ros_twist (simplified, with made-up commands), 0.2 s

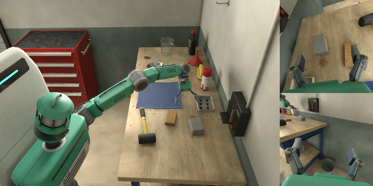R 435 -236 96, 71 69 -13, 68 -72 -12, 116. L 569 589 135, 26 -74 -62, -95 -30 -5, 116. Base. Camera 630 -529 1057, -25 76 -61, 96 28 -4

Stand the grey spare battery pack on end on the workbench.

right_twist: {linear: {x: 0.000, y: 0.000, z: 0.000}, angular: {x: 0.00, y: 0.00, z: 0.00}}
right_gripper: {position: 0.116}
left_twist: {linear: {x: 0.097, y: 0.016, z: -0.046}, angular: {x: 0.24, y: 0.26, z: -0.05}}
left_gripper: {position: 0.116}
cmd_vel: {linear: {x: 0.000, y: 0.000}, angular: {z: 0.00}}
